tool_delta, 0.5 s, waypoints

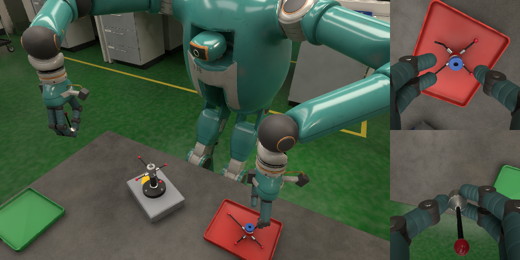R -340 407 566, 0 100 0, -19 0 -98, 10, tips 0 -14 145, 12 13 146, -12 13 146. L 152 515 373, 0 100 0, -13 0 -99, 40, tips 0 29 145, 12 -28 147, -12 -28 146. Base. Camera 613, 0 59 81, 100 1 0

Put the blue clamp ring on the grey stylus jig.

R500500500500500500490t500510496i500493497m500491496 L498501518501501500501t500498500i500501500m500502500 B500500500
